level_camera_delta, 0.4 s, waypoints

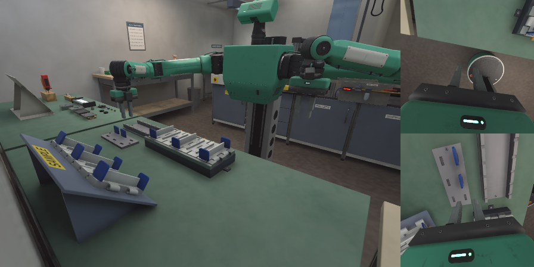R -348 278 917, 0 100 0, 67 0 75, 26. L 355 199 670, 0 100 0, -76 -1 65, 26. Base. Camera 409, 0 38 93, 100 0 0

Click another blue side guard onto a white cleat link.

R460545517500500501500 L499500500 B500500500
